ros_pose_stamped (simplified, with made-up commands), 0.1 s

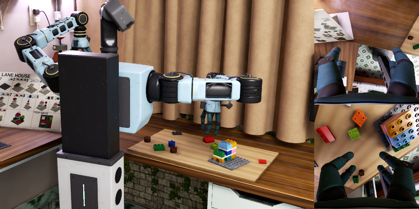R 399 -313 872, -6 7 -100, -87 -49 2, 56, tips 19 -36 131, 19 36 131, -19 35 131, -19 -35 131. L 453 349 1106, 0 0 -100, 0 -100 0, 112, tips 19 66 131, 19 -66 131, -19 -66 131, -19 66 131. Base. Camera -1283 -651 1453, 91 32 -27, 33 -94 1
right_pose: {position: {x: 0.3992, y: -0.3131, z: 0.8716}, orientation: {x: -0.861, y: 0.506, z: 0.044, w: 0.015}}
right_gripper: {position: 0.0558}
right_thumb: {thumb_x: 0.0188, thumb_y: -0.0361, thumb_z: 0.1308}
right_index: {index_x: 0.0186, index_y: 0.0360, index_z: 0.1312}
right_middle: {middle_x: -0.0186, middle_y: 0.0348, middle_z: 0.1309}
right_ring: {ring_x: -0.0186, ring_y: -0.0350, ring_z: 0.1311}
left_pose: {position: {x: 0.4529, y: 0.3493, z: 1.1055}, orientation: {x: -1.000, y: 0.000, z: 0.001, w: 0.000}}
left_gripper: {position: 0.1117}
left_thumb: {thumb_x: 0.0186, thumb_y: 0.0661, thumb_z: 0.1311}
left_index: {index_x: 0.0186, index_y: -0.0661, index_z: 0.1310}
left_middle: {middle_x: -0.0186, middle_y: -0.0661, middle_z: 0.1310}
left_ring: {ring_x: -0.0186, ring_y: 0.0661, ring_z: 0.1310}
base: {forward: 0.0000, left: 0.0000, turn_left: 0.000}

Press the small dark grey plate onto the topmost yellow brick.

right_pose: {position: {x: 0.4534, y: -0.2558, z: 0.8691}, orientation: {x: -0.730, y: 0.678, z: 0.061, w: 0.052}}
right_gripper: {position: 0.0553}
right_thumb: {thumb_x: 0.0188, thumb_y: -0.0358, thumb_z: 0.1308}
right_index: {index_x: 0.0186, index_y: 0.0355, index_z: 0.1312}
right_middle: {middle_x: -0.0186, middle_y: 0.0352, middle_z: 0.1310}
right_ring: {ring_x: -0.0186, ring_y: -0.0352, ring_z: 0.1306}
left_pose: {position: {x: 0.4524, y: 0.3495, z: 1.1056}, orientation: {x: -1.000, y: 0.000, z: 0.001, w: -0.001}}
base: {forward: -0.0001, left: -0.0001, turn_left: 0.000}
